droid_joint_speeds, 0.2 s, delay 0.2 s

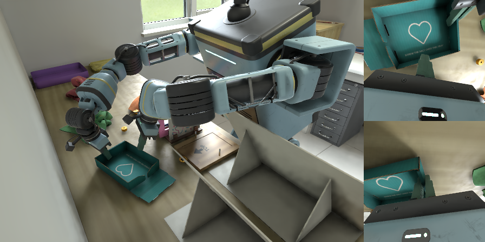R joints 105 13 -112 55 -75 82 -164, 557 -153 826, -25 -9 -96, 40 -92 -2, 7. L joints 114 1 -113 100 -113 65 -75, 436 -77 878, 32 -11 -94, -5 -99 10, 0. Torso joints 452. Base. Camera 594 631 1434, -36 -76 -54, -89 45 -4

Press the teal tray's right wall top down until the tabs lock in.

[0.08, 0.27, -0.01, 0.31, -0.14, -0.30, -0.06, 0.93, -0.02, 0.16, 0.09, 0.06, 0.31, 0.18, 0.36, 1.00, -0.003, 0.000, 0.000, 0.00]
